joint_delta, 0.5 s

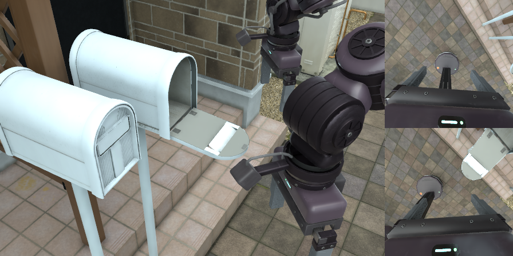R joints 24 138 -9 124 -80 47 113, 300 -415 1321, 0 0 -100, 0 -100 0, 110. L joints 147 5 -116 86 -77 57 164, 444 -3 1370, 0 0 -100, 0 -100 0, 110. Torso joints 891. Camera 656 298 1835, -17 -76 -63, -98 22 0

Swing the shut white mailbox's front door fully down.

R639454354542611377448500 L499500500501501499501500
